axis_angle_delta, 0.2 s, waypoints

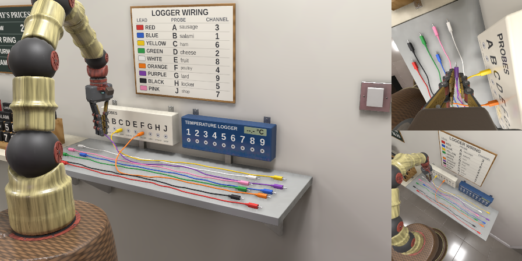R 571 270 101, 0 1 -100, 95 -30 0, 11. Base. Camera -636 -837 549, 83 48 -28, 49 -87 -3

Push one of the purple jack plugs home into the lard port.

position: 0.9 -4.3 1.3; rotation: -0.02 0.01 -1.00 19.5; gripper: 0.0
base: 0.0 0.0 0.0
